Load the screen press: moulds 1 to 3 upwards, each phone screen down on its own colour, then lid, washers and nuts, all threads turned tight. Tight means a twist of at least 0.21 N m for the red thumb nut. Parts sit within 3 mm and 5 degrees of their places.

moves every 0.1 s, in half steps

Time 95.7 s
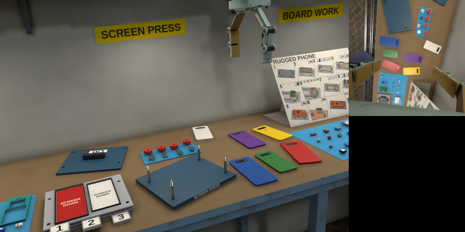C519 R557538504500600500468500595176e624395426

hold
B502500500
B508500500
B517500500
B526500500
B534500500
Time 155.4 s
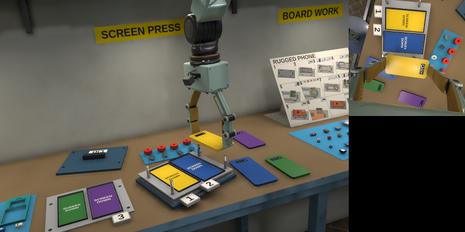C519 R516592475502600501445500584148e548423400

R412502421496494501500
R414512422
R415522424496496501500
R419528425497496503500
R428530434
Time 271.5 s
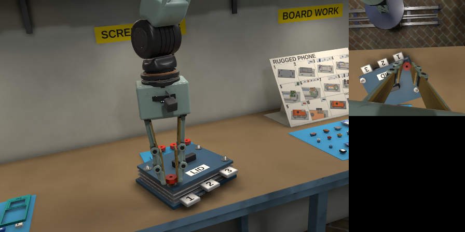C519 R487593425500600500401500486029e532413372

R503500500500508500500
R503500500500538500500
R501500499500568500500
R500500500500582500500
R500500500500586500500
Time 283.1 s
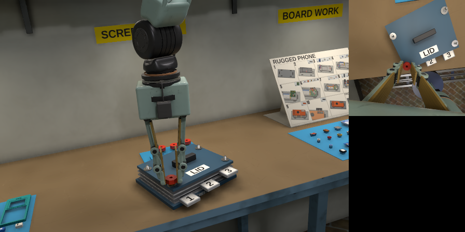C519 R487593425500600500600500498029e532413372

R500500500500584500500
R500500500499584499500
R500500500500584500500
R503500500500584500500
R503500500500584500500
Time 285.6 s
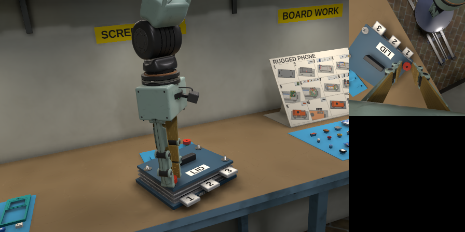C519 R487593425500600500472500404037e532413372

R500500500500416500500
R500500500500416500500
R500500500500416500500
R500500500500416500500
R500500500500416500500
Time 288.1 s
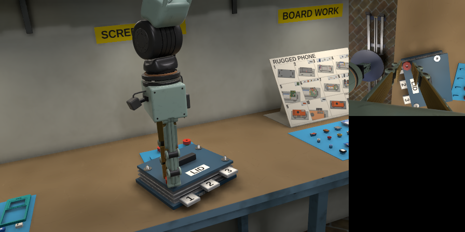C519 R487593425500600500465500594037e532413372

R500500500500416500500
R500500500500418500500
R500500500500418500500
R500500500500416500500
R500500500500416500500
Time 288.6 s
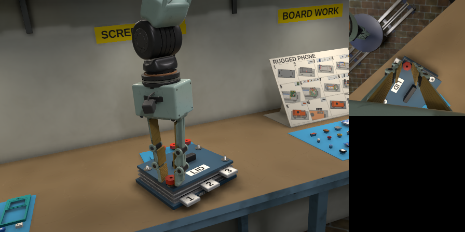C519 R487593425500600500410500545037e532413372

R500500500500416500500
R500500500500416500500
R500500500500422500500
R500500500500450500500
hold
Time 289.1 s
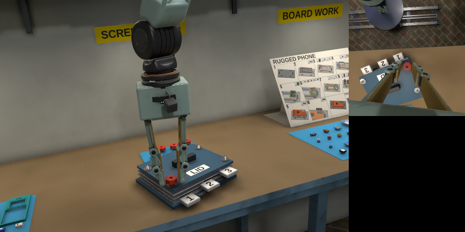C519 R487593425500600500401500486037e531413372

hold
R500500500501502501489
hold
R500500500500500500500
hold
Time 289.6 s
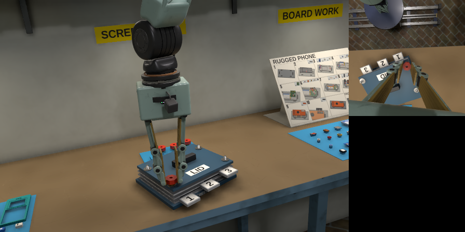C519 R487593425500600500401500486029e532413372

R500500500500506500500
R501500499500534500500
R501500499500564500500
R503500500500580500500
R501500501500584500500
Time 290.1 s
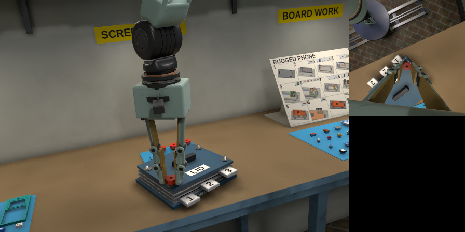C519 R487593425500600500405500530029e532413372

R500500500500586500500
R500500500500586500500
R500500500500584500500
R501500501500584500500
R503500500500584500500
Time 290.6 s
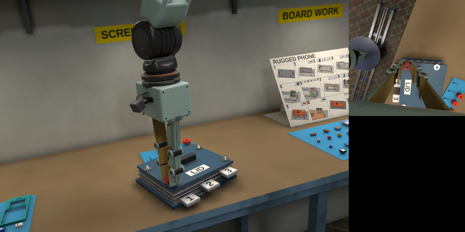C519 R487593425500600500452500588029e532413372

R501500501500584500500
R500500500500584500500
R500500500500584500500
R501500501500584500500
R503500500500584500500
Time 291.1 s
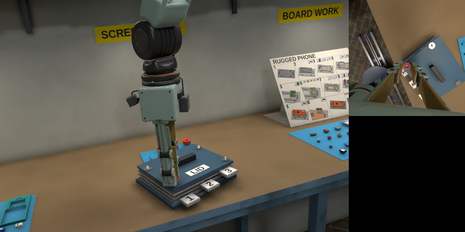C519 R487593425500600500525500597029e531413372

R503500500500584500500
R500500500500584500500
R500500500500584500500
R501500501500584500500
R501500501500584500500
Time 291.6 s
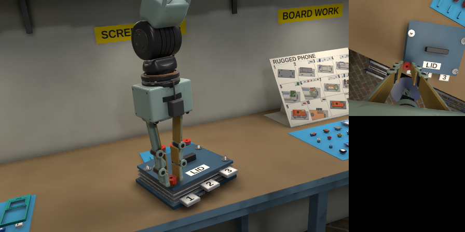C519 R487593425500600500585500553029e531413372

R503500500500584500500
R501500501500584500500
R501500501500584500500
R501500501500584500500
R503500500500584500500
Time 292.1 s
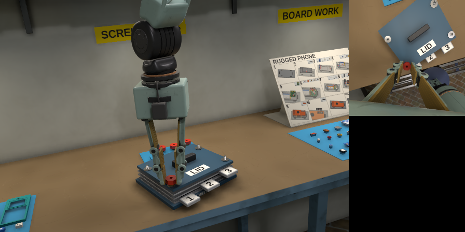C519 R487593425500600500598500480029e531413372

R503500500500584500500
R503500500500584500500
R501500501500584500500
R503500500500584500500
R503500500500584500500
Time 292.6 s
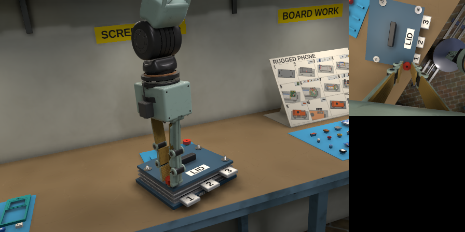C519 R487594425500600500558500419029e531413372

R503500500500584500500
R503500500500584500500
R503500500500584500500
R503500500500584500500
R503500500500582500500
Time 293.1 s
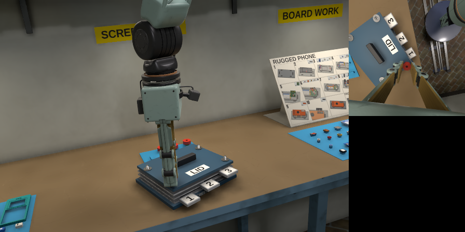C519 R487594425500600500486500401029e532413372

R503500500500584500500
R501500501500584500500
R500500500499564499500
R500500500499530499500
hold
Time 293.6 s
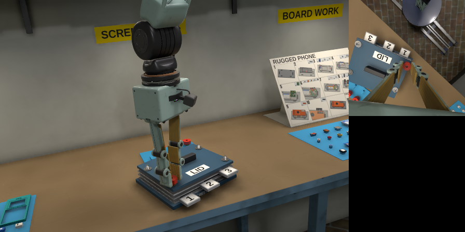C519 R487594425500600500439500420029e531413373

R503500500
R503500500500500500508
hold
hold
hold
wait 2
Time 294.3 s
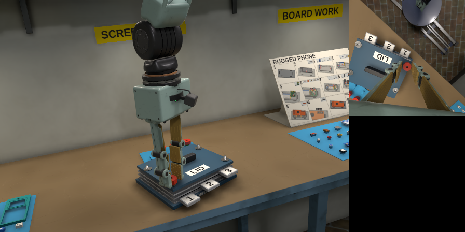C519 R487594425500600500439500420037e532413373

R499486501500496500500
R497472506500492500504
R497468520500474500500
R494478537500454500500
R493490552500436500500
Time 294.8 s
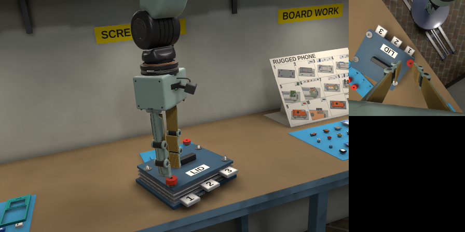C519 R486588430500600500460500408041e534412372

R493496558500426500500
R492502562500420500500
R490502564501420501500
R492502565503420500500
R493500564503418500500
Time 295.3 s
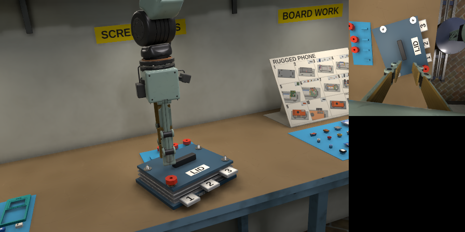C519 R484588446501600499529499404041e532417381

R490502561503418500500
R492504562501420501500
R492504562501420501500
R493504564503420503500
R492506562504420501500
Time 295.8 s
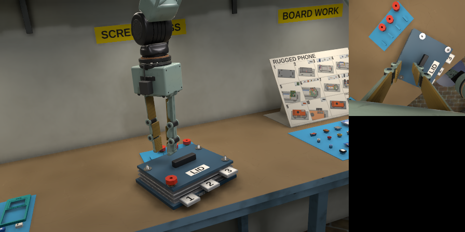C519 R482589462500600499586499448041e530423390

R492510565504418501500
R490514564503418500500
R492512562501420501500
R490512561501420501500
R492512562501420501500
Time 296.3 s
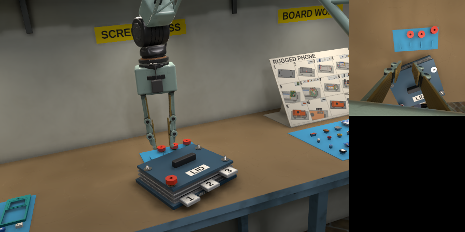C519 R480592478500600499598500519041e528432401

R492512562503420500500
R492512562504420501500
R492512562503418503500
R492514562501418501500
R492514565503418500500
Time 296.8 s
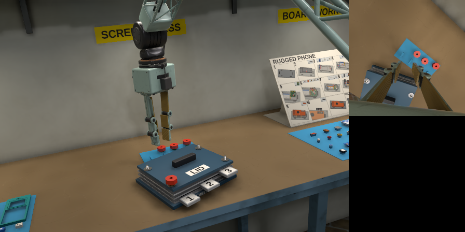C519 R477595495501600498561501579041e526441411

R492512562504420501500
R494510557503428503500
R493510547501440501500
R493508533503458500500
R497504520504474501500
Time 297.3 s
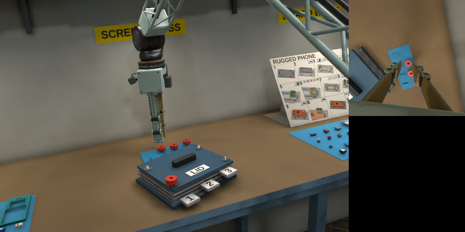C519 R476597507501600499512501599041e524451419

R500500508504486501500
R501500504501494501500
R499502501
hold
hold
hold
